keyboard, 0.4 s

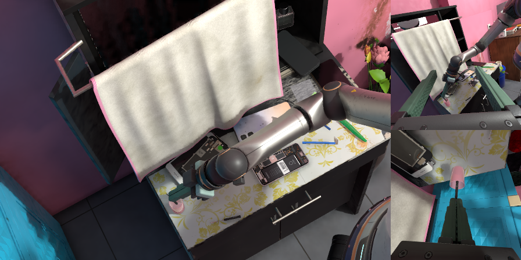R -220 1424 523, -66 75 -1, 2 0 -100, 1. L -117 1168 245, 24 7 97, 94 24 -25, 80. Camera 1518, -11 89 44, 99 12 0

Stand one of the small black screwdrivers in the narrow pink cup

R> a1 f23 x1
